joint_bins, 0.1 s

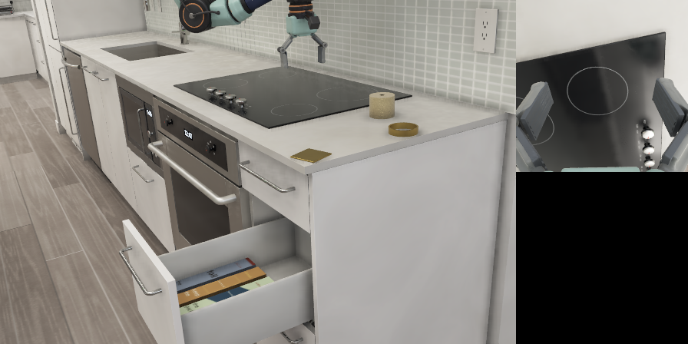R joints -51 22 92 0 -113 51, 289 355 1076, 0 0 -100, 0 -100 0, 96. Torso joints 497. Base. Camera 1676 -208 1347, -90 27 -36, 31 95 -7

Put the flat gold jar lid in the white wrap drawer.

134 131 124 127 129 116 244 128 128 128 128
